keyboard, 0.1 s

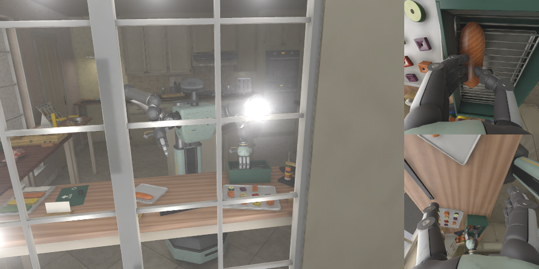R -239 530 1544, 22 97 5, -24 0 97, 126, tips 0 -75 145, 23 74 147, 0 74 147, -23 74 147. L 247 696 1620, 0 100 -9, 4 9 99, 9, tips 0 12 143, 23 -13 146, 0 -14 146, -23 -13 146. Base. Camera 784, -1 28 96, 100 3 0

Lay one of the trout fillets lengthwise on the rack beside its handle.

L> d7 w1 q2 x3 thumb 0 12 5 index 0 -5 2 middle 0 -4 2 ring 0 -7 2
